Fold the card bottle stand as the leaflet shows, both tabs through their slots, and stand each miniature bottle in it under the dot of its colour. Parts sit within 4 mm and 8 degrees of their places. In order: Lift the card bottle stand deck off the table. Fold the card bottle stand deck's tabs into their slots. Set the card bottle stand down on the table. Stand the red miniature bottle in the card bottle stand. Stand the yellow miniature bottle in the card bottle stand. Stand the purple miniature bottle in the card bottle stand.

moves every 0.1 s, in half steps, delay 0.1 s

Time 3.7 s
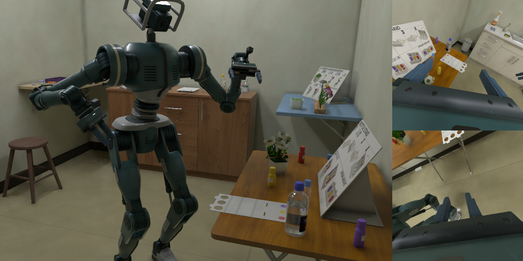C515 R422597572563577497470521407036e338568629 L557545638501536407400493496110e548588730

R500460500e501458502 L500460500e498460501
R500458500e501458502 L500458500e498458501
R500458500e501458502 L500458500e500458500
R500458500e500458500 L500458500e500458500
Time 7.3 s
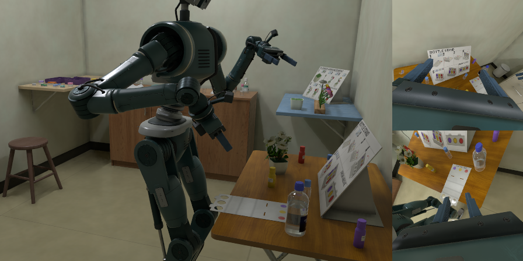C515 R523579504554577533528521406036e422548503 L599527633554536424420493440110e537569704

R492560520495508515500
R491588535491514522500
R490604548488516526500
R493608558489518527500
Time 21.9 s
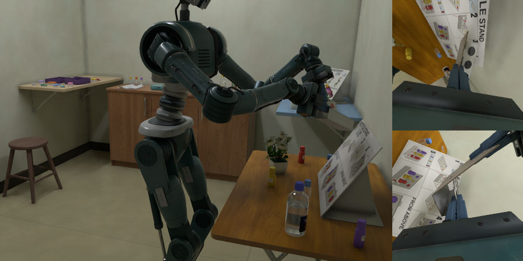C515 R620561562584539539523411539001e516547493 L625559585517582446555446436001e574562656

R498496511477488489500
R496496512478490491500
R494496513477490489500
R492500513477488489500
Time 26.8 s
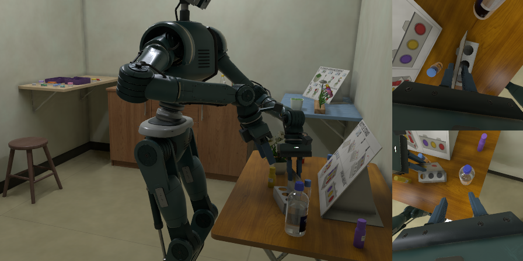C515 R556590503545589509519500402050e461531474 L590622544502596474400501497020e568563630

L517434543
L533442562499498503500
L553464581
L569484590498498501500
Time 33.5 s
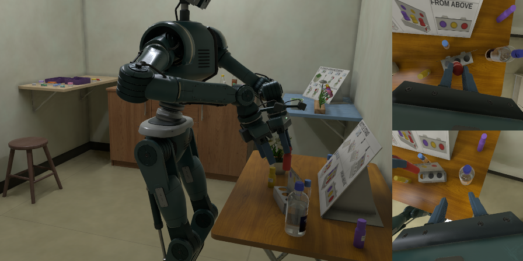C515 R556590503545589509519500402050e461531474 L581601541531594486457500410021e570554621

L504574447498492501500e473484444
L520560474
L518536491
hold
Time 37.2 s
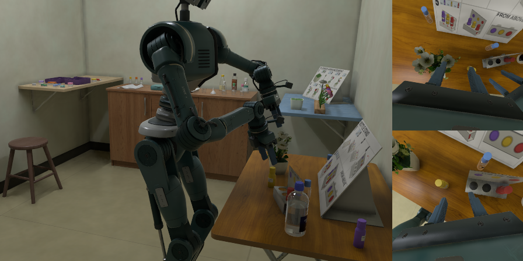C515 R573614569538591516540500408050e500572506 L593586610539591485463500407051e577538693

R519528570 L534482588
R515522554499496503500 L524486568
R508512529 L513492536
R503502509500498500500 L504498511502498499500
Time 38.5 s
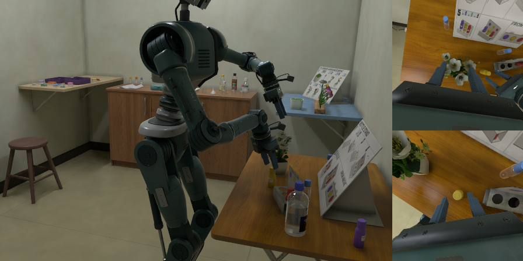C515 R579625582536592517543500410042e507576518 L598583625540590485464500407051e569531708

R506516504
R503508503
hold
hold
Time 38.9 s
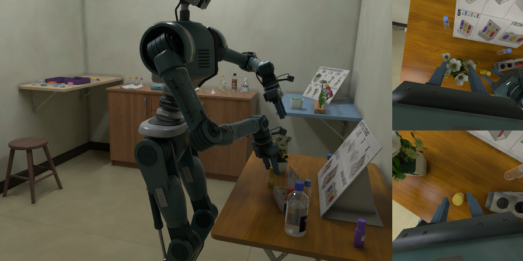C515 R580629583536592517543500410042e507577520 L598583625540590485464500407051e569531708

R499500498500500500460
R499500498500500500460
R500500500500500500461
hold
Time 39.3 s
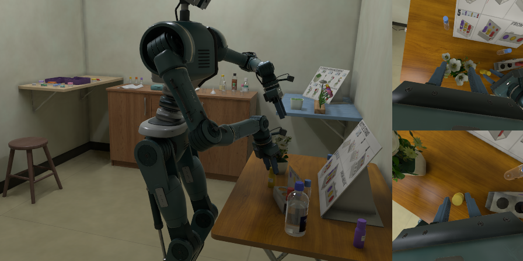C515 R580629583536592517543500410031e507577519 L598583625540590485464500407051e569531708

hold
hold
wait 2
R501474496
R502450487500502500500
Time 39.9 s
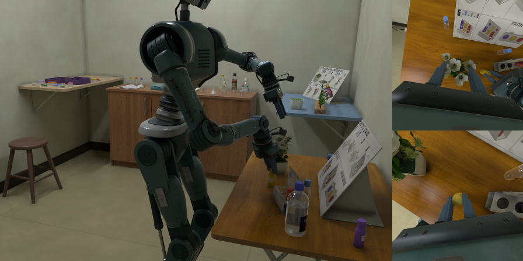C515 R580629583536592517543500410021e507577520 L598583625540590485464500407051e569531708

R502446453500506500500
R497458416500510500500
R497466393500512500500
R497468386500512500500
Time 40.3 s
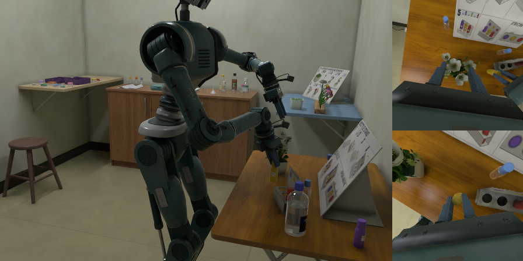C515 R580619573537591516539500408021e506574512 L598583625540590485464500407051e569531708

R498468384500514500500
R500472389500514500500
R510494422
R520516455500504500500
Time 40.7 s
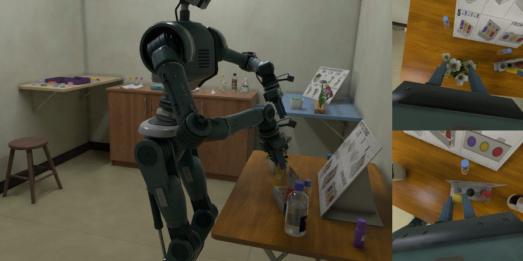C515 R579612549539591512530500405021e497567498 L598583625540590485464500407051e569531708

R517518481
hold
L500500500
hold
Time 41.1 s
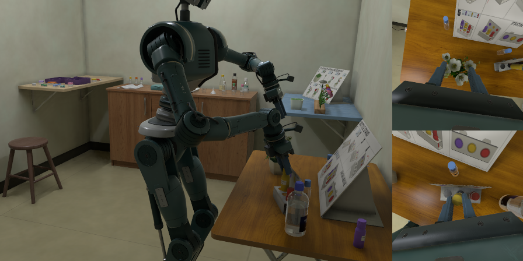C515 R582614543539591512529500404021e497566496 L598583625540590485464500407051e569531708

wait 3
R501500502
hold
hold
R500500500
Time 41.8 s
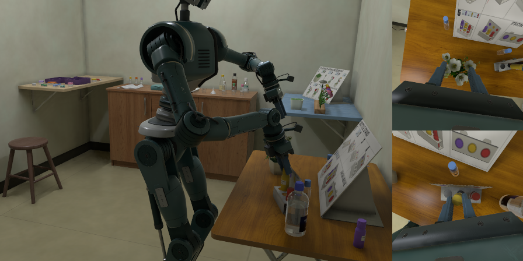C515 R582614543539591512529500404021e497566497 L598583625540590485464500407051e569531708

hold
R503506501500502500500
R509516501
R511524500500502500500
R506526500
R499534498
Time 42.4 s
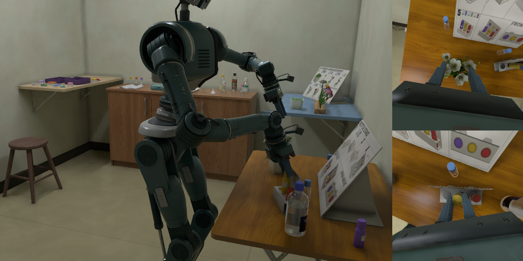C515 R584618544539591511527500404021e498567498 L598583625540590485464500407051e569531708

R498546501
R500548500
R500538500
R500522500500500500512
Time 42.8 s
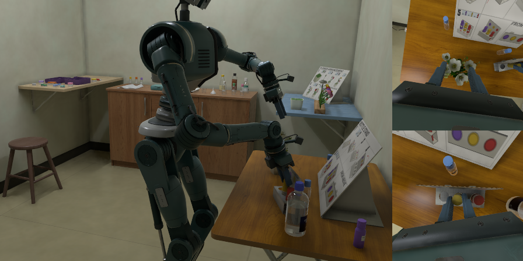C515 R584626543539591511527500404021e497569500 L598583625540590485464500407051e569531708

R500510500
hold
hold
hold
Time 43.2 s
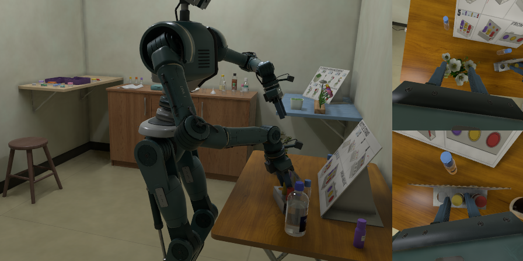C515 R584629543539591511527500404033e497570501 L598583625540590485464500407051e569531708

hold
hold
hold
R499498498
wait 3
R490476497
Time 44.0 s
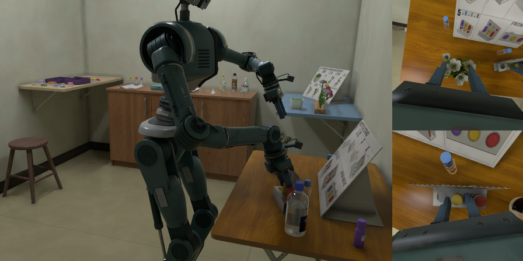C515 R584629543539591511527500404033e497570501 L598583625540590485464500407051e569531708

R482448492500502500500
R489422474499510498500
R503414456499522496517
R529422434500532494500
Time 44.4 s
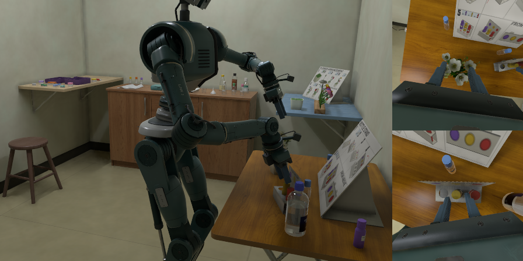C515 R581619541540591510524500403033e495567497 L598583625540590485464500407051e569531708

R550440416500540494500
R562460401498542494500
R561476399497540492500
R559494394499536492500
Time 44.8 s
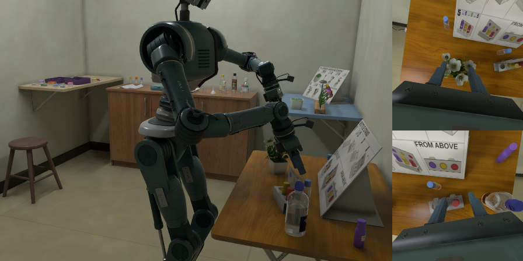C515 R592605521545589496494499400050e498562494 L598583625540590485464500407051e569531708

R558510394499532492500
R556526397497528492500
R555536399497524492500
R554546402498520494500
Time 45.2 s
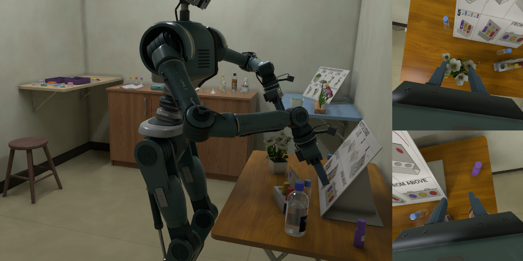C515 R604608499548587485471499404050e504561495 L598583625540590485464500407051e569531708

R550550410498516494500
R543546425498512494500
R531536444498508494500
R517520470
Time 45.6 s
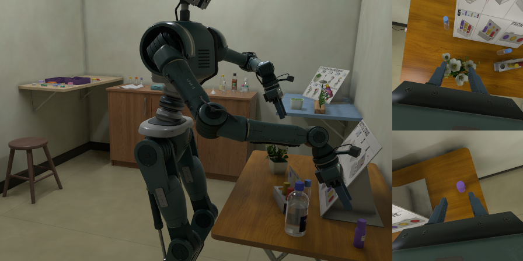C515 R614618481549585479460500408050e514559500 L598583625540590485464500407051e569531708

hold
hold
R501502502500500500500
hold
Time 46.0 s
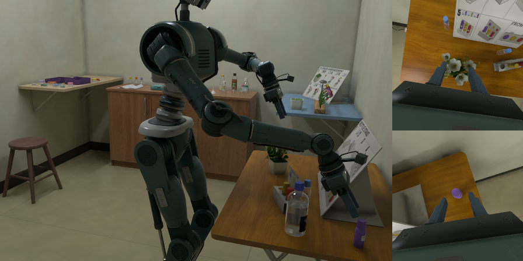C515 R615619479549584478460500408050e515559501 L598583625540590485464500407051e569531708

hold
R509514501
R519530500500500500492
R525538497
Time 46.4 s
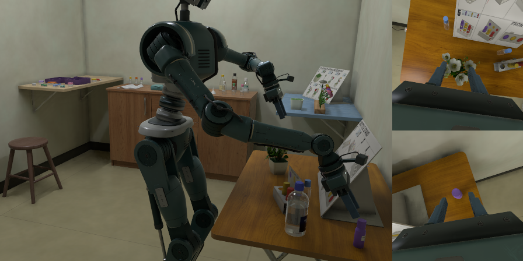C515 R616620479549584479460500408050e516559502 L598583625540590485464500407051e569531708

R523536494
R515526495
R509516495
hold
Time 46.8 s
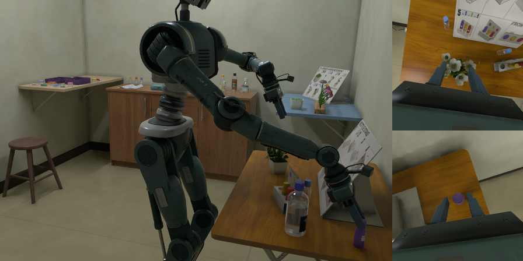C515 R621628478549584479460500408042e525557509 L598583625540590485464500407051e569531708

hold
R500500500
R500500500500500500460
R500500500500500500460
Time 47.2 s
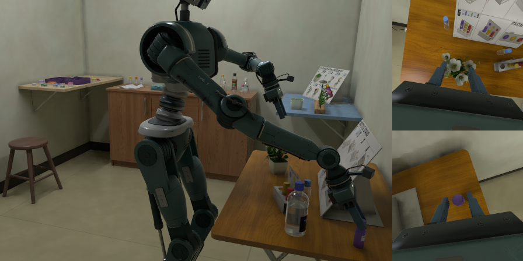C515 R621629477549584479460500408042e527556511 L598583625540590485464500407051e569531708

R500500500500500500460
hold
hold
hold
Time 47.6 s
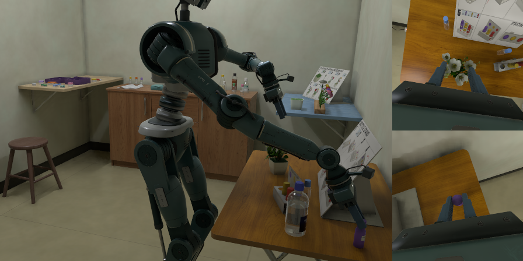C515 R621629478549584479460500408022e527556511 L598583625540590485464500407051e569531708

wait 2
R499476503
R496450506500498500500
R481440524500494500500
R467446544500490500500
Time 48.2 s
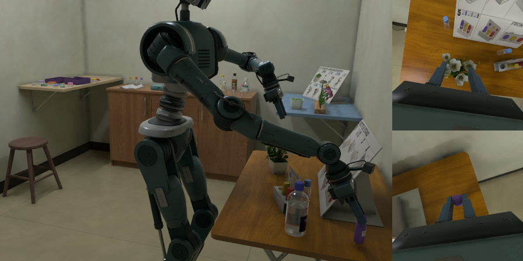C515 R621624478549584479460500408022e523557507 L598583625540590485464500407051e569531708

R455446559500486500500
R447440570502484499500
R441438579503480501500
R439440584501478502500
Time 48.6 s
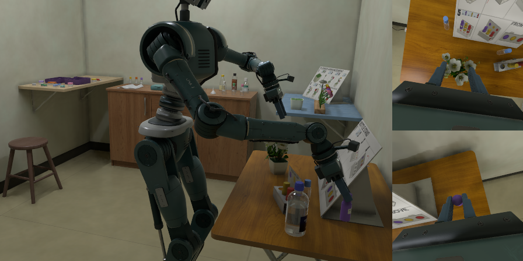C515 R610609492552584484470500404022e504560494 L598583625540590485464500407051e569531708

R441442585501478502500
R439446586503478501500
R441450589503476501500
R441460596500474500500
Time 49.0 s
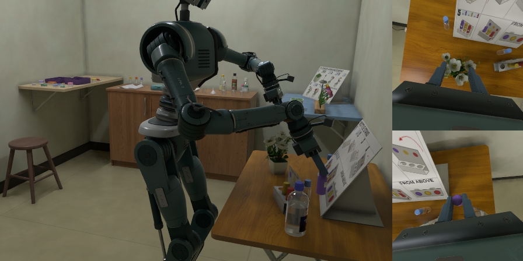C515 R598598507553584491484500401022e497559490 L598583625540590485464500407051e569531708

R444474603500470500500
R447492606503468501500
R453514606503468501500
R463538605502468499500
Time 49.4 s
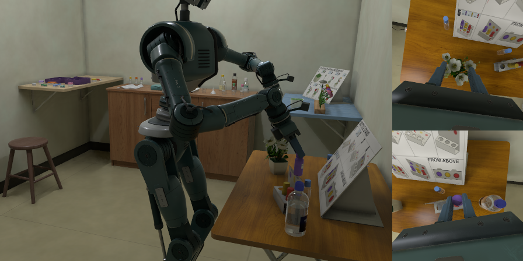C515 R586593528554584502505500400022e493559489 L598583625540590485464500407051e569531708

R475558601500470500500
R482576592500472500500
R497576567500480500500
R514566540502488499500
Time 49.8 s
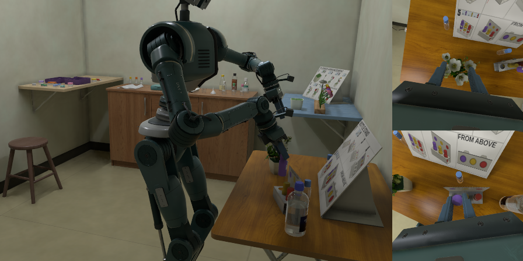C515 R580607551551584515528500404022e493568497 L598583625540590485464500407051e569531708

R519544517
R510520505500498500500
hold
hold
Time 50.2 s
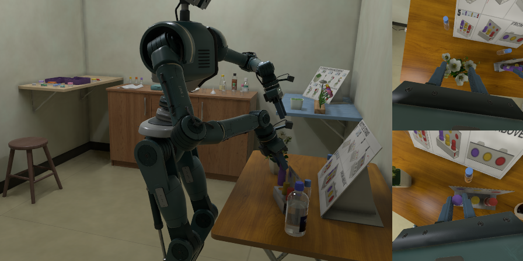C515 R583614555551584517532500405022e494570500 L598583625540590485464500407051e569531708

hold
R508508499
R513516500
R509522501
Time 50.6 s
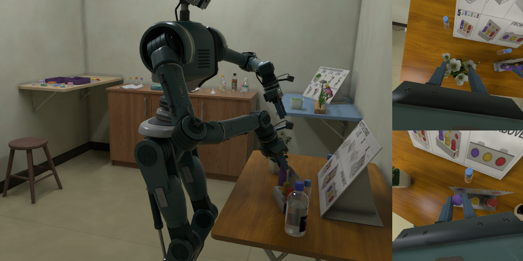C515 R584615555551584517532500405022e495570500 L598583625540590485464500407051e569531708

R503528501
R498540501
R498548501
R500544500
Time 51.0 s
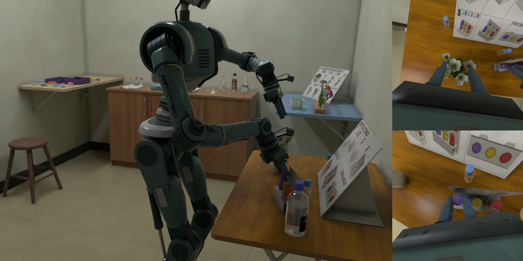C515 R584624555551584517532500405022e494572503 L598583625540590485464500407051e569531708

R500532500500500500511
R500516500
hold
hold
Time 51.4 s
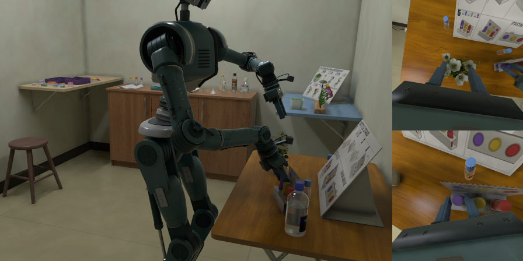C515 R584628555551584517532500405033e494573504 L598583625540590485464500407051e569531708

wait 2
R485474495
R468446488500500500527
R452420483
R444406480
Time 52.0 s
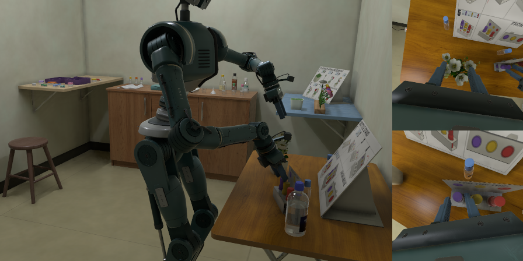C515 R580620553551584517532500405039e490570498 L598583625540590485464500407051e569531708

R441398479
R441400479
R449414482
R461436486
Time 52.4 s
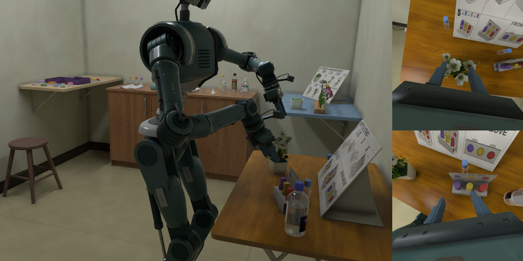C515 R567599549551584517532500405060e483562489 L598583625540590485464500407051e569531708

R478464493
hold
R500498500
hold
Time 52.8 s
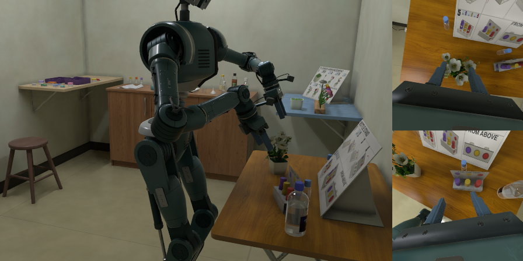C515 R563593548551584517532500405060e481560487 L598583625540590485464500407051e569531708

hold
hold
hold
hold
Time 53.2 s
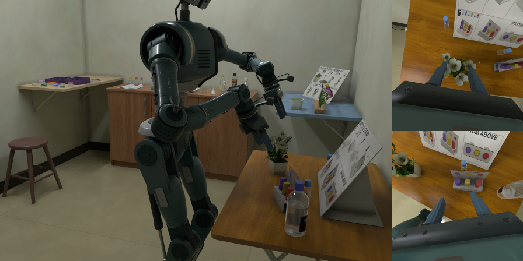C515 R563593548551584517532500405060e481560487 L598583625540590485464500407051e569531708

hold
hold
hold
hold
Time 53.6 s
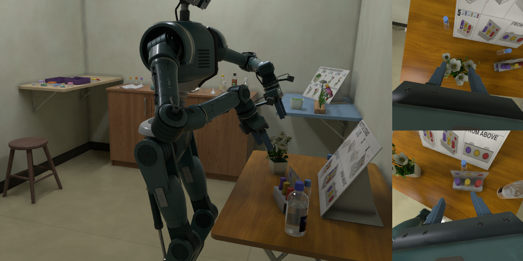C515 R563593548551584517532500405060e481560487 L598583625540590485464500407051e569531708

done
